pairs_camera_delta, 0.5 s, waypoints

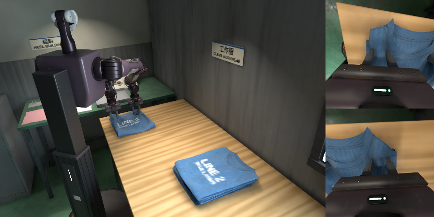R -210 33 1834, 6 90 44, 90 -24 36, 36. L -374 74 1771, 6 90 44, 90 -24 36, 36. Base. Camera 842, -6 -90 -44

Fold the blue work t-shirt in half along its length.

R: position x=+6 y=+0 z=+3 grip=+10 | L: position x=-7 y=+2 z=-3 rotation rx=+0.0 ry=-0.1 rz=+0.0 grip=+10 | base forward=+0 left=+0 turn_left=+0.0
